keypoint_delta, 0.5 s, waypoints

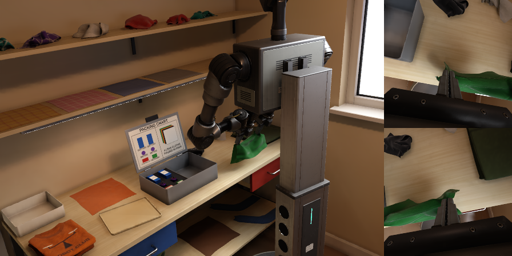R 319 799 1921, -30 90 32, 73 0 69, 2. L 191 799 1801, -30 90 32, 73 0 68, 2. Base. Camera 1746, -3 36 93, 100 7 0

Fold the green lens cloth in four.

R495518506502504491508504497 L494519505510502500503503494 B500500500
